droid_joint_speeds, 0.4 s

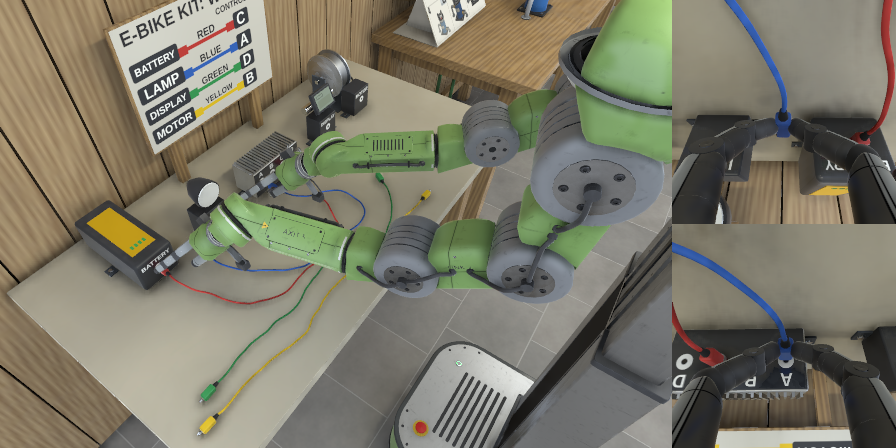R joints -31 20 29 33 -18 -52 -31, 698 66 918, 72 1 -69, -1 100 -1, 7, tips 18 -10 146, 18 13 146, -18 104 128, -18 -103 128. L joints 15 3 46 40 29 -60 -94, 688 315 916, 63 -1 -78, 2 100 0, 7, tips 19 10 146, 18 -13 146, -18 -102 129, -18 101 130. Torso joints 817. Base. Camera 75 649 1713, 39 -53 -75, -80 -59 0

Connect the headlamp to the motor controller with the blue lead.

[0.04, 0.26, -0.19, -0.17, -0.06, 0.12, 0.00, 1.00, 0.000, 0.000, 0.000, 0.000, 0.000, 0.000, 0.000, 0.000, 0.000, 0.000, 0.000, 0.000, 0.00, 0.00, 0.00, 0.00, 0.00, 0.00, 0.00, 1.00, 0.000, 0.000, 0.000, 0.000, 0.000, 0.000, 0.000, 0.000, 0.000, 0.000, 0.000, 0.000, 0.000, 0.000, 0.000, 0.000]
